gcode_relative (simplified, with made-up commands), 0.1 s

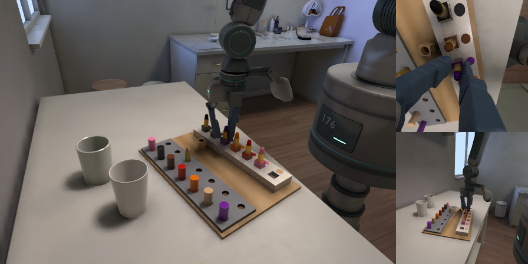R 467 -73 58, 0 3 -100, -97 23 0, 20. Base. Camera 765 482 419, -31 -81 -50, -94 34 3

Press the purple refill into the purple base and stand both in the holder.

G91 G1 X0.0 Y0.0 Z0.0 A0.0 B0.0 C0.0 S27.2
